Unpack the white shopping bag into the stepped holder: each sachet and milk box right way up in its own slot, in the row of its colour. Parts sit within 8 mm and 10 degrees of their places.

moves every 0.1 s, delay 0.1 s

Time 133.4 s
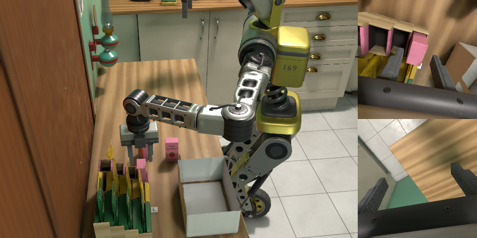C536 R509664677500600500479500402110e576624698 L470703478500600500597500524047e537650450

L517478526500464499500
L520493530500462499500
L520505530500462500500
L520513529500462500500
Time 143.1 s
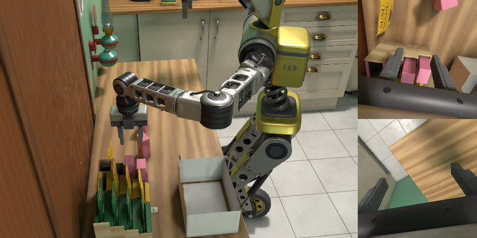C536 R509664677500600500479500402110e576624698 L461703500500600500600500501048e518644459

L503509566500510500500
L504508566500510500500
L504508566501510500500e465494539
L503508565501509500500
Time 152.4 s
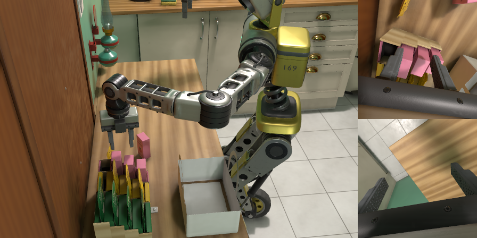C536 R509664677500600500479500402110e576624698 L456701490499600500596501528048e520644458

L522521557501480500500
L520518551501484499500
L515514540501490499500
L510509526
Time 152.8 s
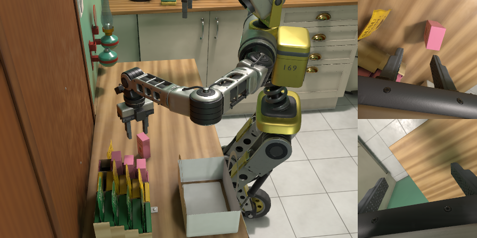C536 R509664677500600500479500402110e576624698 L465709513500600500585500552048e514645462

L505504511500499500500
hold
L499500500
hold
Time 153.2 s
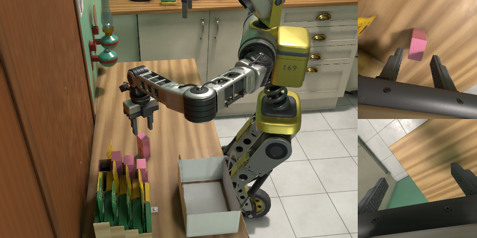C536 R509664677500600500479500402110e576624698 L467711518500600500584500554048e513645463

L500502500500500500497e501497499
L500507499500499500496e500498500
L499512499
L499517500500499500497
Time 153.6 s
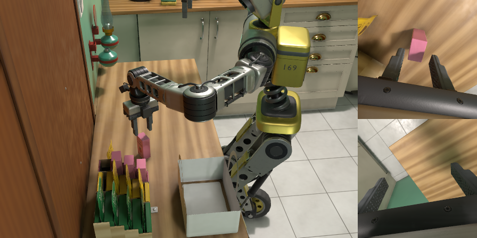C536 R509664677500600500479500402110e576624698 L467713518500600500584500555044e512645463

L500518500
L500516500500500500497
L500511500
L500506500500500500497
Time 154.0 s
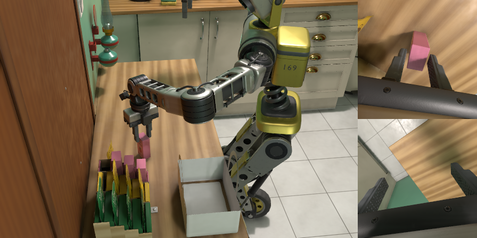C536 R509664677500600500479500402110e576624698 L467720518500600500584500555038e511647464

hold
L500500500500500500497
L500499500
L500499500500500500497
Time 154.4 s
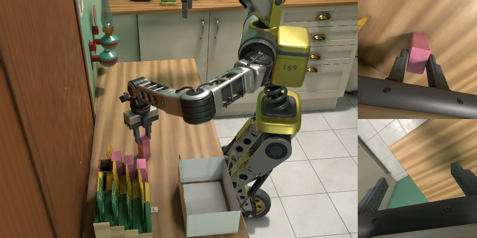C536 R509664677500600500479500402110e576624698 L467721518500600500583500555032e511647464

hold
L500500500500500500497
hold
hold
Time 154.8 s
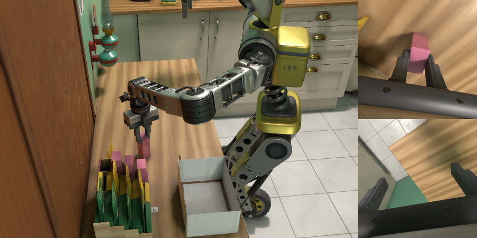C536 R509664677500600500479500402110e576624698 L467721518500600500584500555027e511647464

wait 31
L500488500
L500473500
L499457500500502500500
L498446499500503500500
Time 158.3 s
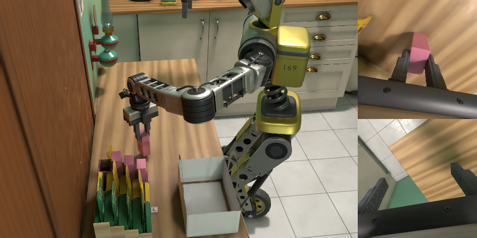C536 R509664677500600500479500402110e576624698 L467713518500600500584500555027e513645463

L494441495500506500500e505483498
L489441489500509500500e503481501
L479448480500511500500
L470459471500513500500
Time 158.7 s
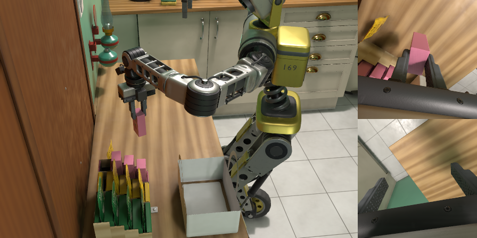C536 R509664677500600500479500402110e576624698 L463687514500600500589500545027e514638463

L463477463500514500500
L459490457499513500500
L462498451499513500500
L470502447500513500500
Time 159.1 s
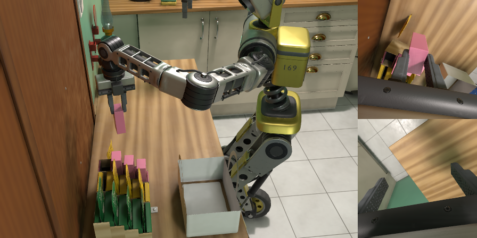C536 R509664677500600500479500402110e576624698 L447678497500600501596499526027e510636467

L484509446499511501500
L496516450499508501500
L501523467499505501500e510507490
L501525485
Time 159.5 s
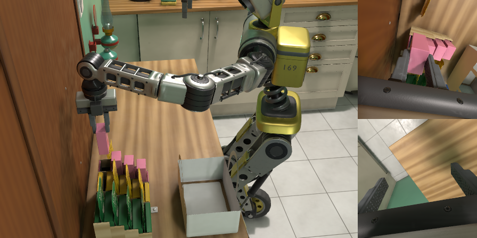C536 R509664677500600500479500402110e576624698 L441683475500600501599500512027e512639464

L501516496499501500500
hold
hold
hold
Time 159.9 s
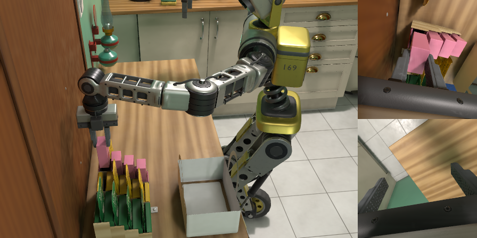C536 R509664677500600500479500402110e576624698 L441688473500600500599500510027e513640464

hold
L500506501
L500512501
L500516501
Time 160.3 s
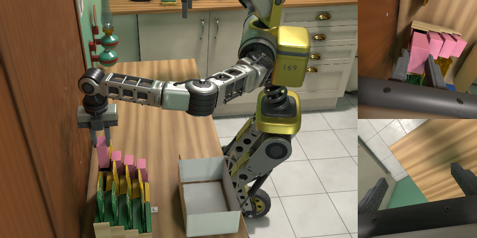C536 R509664677500600500479500402110e576624698 L441690473500600500599500510027e513641463

L500516500
L500516500
L500515500
L500509500
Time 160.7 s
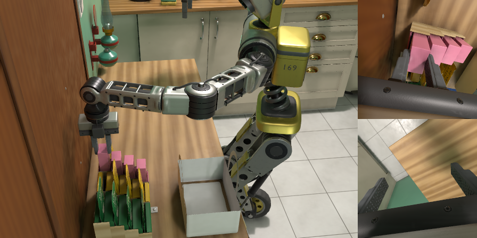C536 R509664677500600500479500402110e576624698 L441698473500600500599500510027e513644463

hold
hold
hold
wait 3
L500500500500500500510
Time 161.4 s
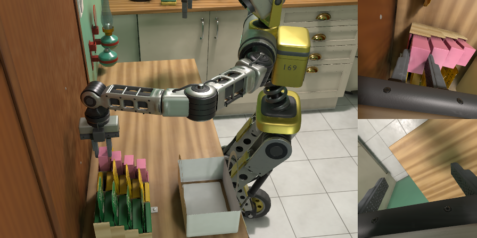C536 R509664677500600500479500402110e576624698 L441699473500600500599500510027e513644463

hold
hold
hold
L500495501
L500484501500502500500
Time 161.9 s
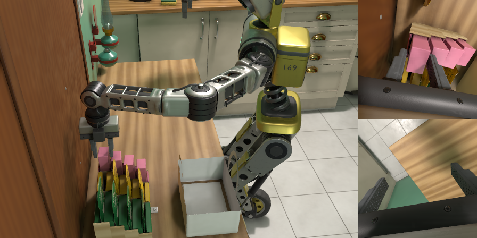C536 R509664677500600500479500402110e576624698 L441699473500600500599500511037e513644463

L499484511500506500500
L498500531500512500500
L498516547500513500500
L497525551e486501513
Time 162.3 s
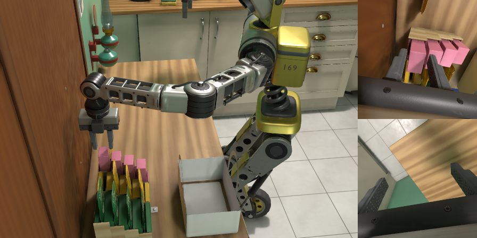C536 R509664677500600500479500402110e576624698 L441696483500600500600500498037e510643466

L498526545
L499520534
L499513522501500500500
L499505509
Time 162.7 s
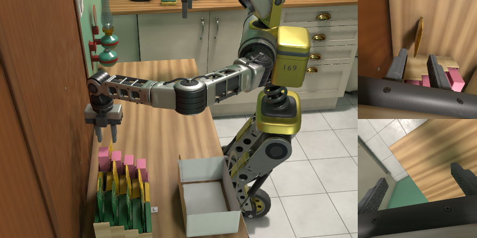C536 R509664677500600500479500402110e576624698 L440706500500600500600500495037e505644471

L500501502
hold
hold
L500507499500500500497
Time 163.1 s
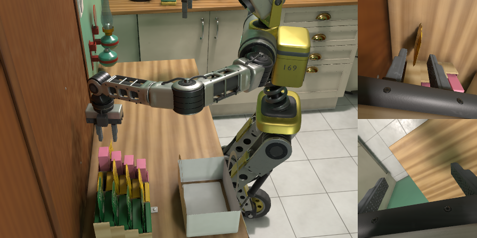C536 R509664677500600500479500402110e576624698 L440707502500600500600500495037e505644471

L500516498500500500496
L500524498
L500529499499500500497
L499526500
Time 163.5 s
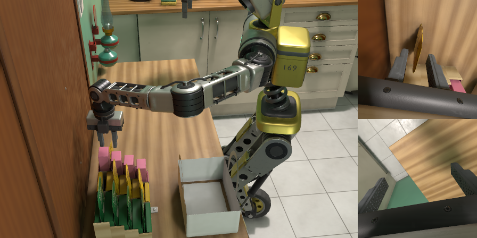C536 R509664677500600500479500402110e576624698 L440717501500600500600500495030e504648471

L499519500500500500497
L500510499
L501503500500500500497
hold
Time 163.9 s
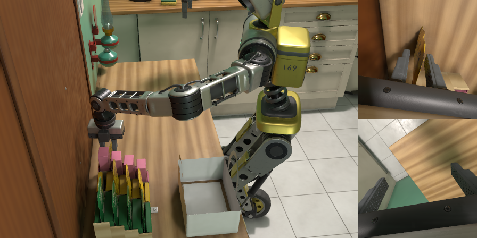C536 R509664677500600500479500402110e576624698 L440722501500600500600500495024e503650472

L500499500500500500497
hold
L500500500500500500497
L500500500
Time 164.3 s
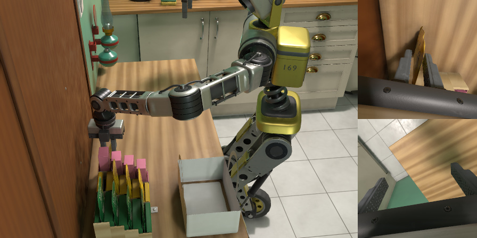C536 R509664677500600500479500402110e576624698 L440722501500600500600500495018e503650472

L500500500500500500497
hold
L500500500500500500497
hold
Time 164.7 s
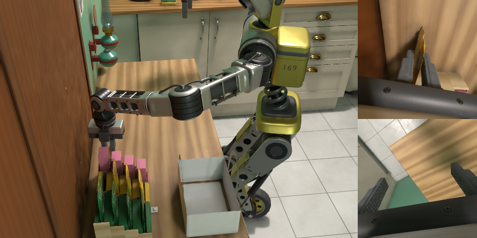C536 R509664677500600500479500402110e576624698 L440722501500600500600500495012e503650472

L500500500500500500497
hold
L500500500500500500497
hold
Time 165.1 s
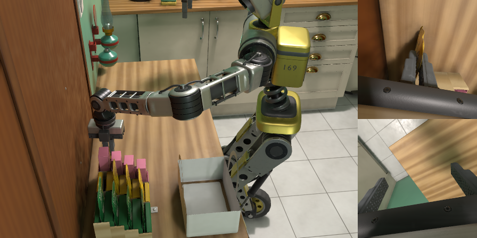C536 R509664677500600500479500402110e576624698 L440722501500600500600500495002e503650472

hold
hold
hold
L500488500
L500475500
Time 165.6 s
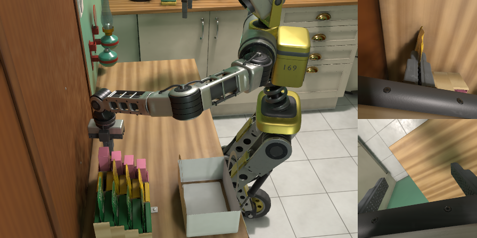C536 R509664677500600500479500402110e576624698 L440720501500600500600500495002e504649472

L500460500500499500500
L500448500
L500442500500498500500
L500440499500497500500e502477502
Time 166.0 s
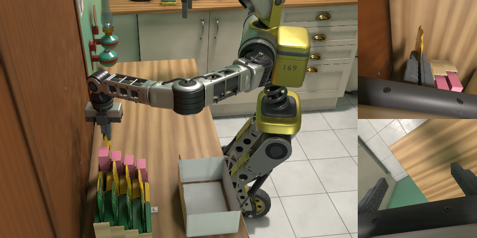C536 R509664677500600500479500402110e576624698 L440698501500600500600500497002e505642470

L499440496500496500500e500476505
L499444490500496500500e500480505
L500462472500496499500e506490498
L501482453500495500500e510498490
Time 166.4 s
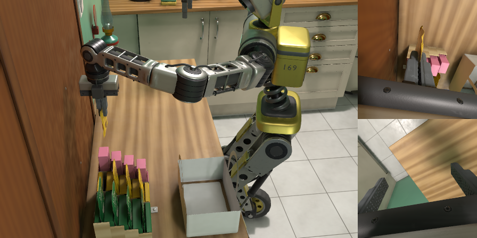C536 R509664678500600500479500402110e576624698 L440675495500600500600500503002e506634471

L503495443500495500500e513502486
L505500440500496500500e514503486
L505501442500497500500
L506503446500497500500
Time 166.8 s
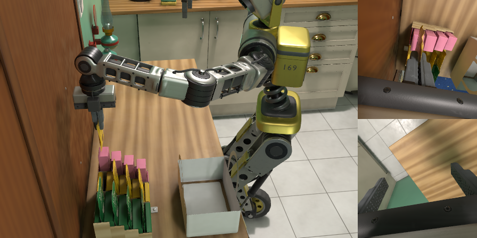C536 R509664677500600500479500402110e576624698 L441674469500600501600500509002e512635466

L505505457499498500500
L503506471
L501504486
hold
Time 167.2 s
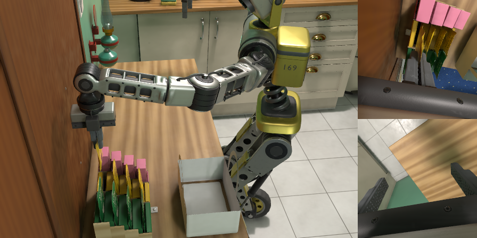C536 R509664677500600500479500402110e576624698 L443676455500600500599500511002e513637464

hold
hold
hold
hold
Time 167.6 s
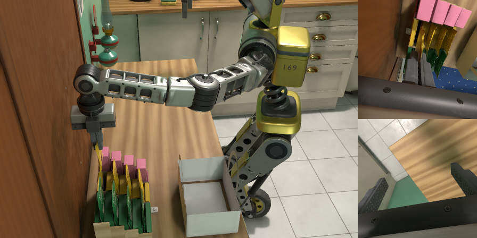C536 R509664677500600500479500402110e576624698 L443676455500600500599500511002e513637464

hold
L499513501497500500500
L499526503493500499500
L500529503490500499500
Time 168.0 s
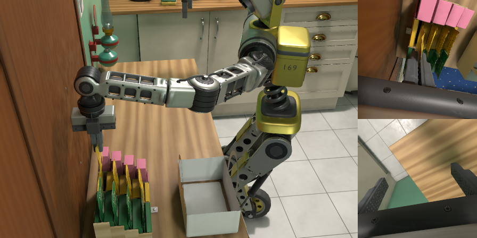C536 R509664677500600500479500402110e576624698 L443682456501600495599500511002e514639463

L500525504490500499500
L500521503494500499500
L499517502
L500512501501500500500
